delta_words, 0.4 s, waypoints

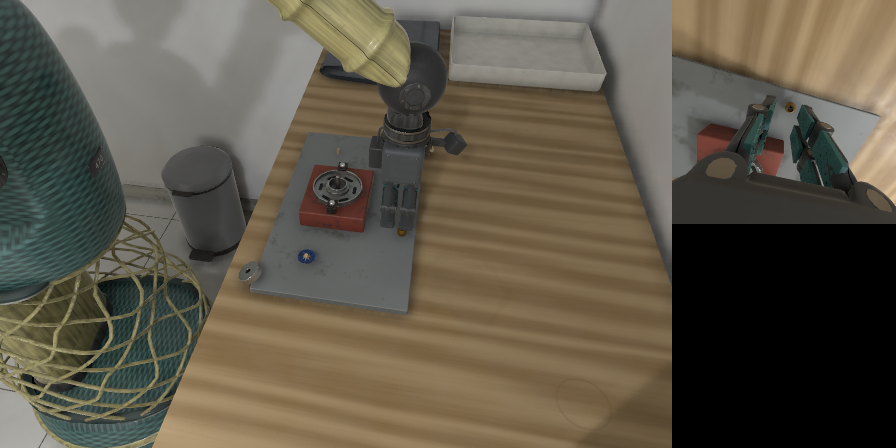R 87 540 526, 0 100 0, -20 0 -98, 30. Camera 601, -2 74 68, 100 3 0

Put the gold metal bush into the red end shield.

R right 8 down 22 near 8 tipaway 0
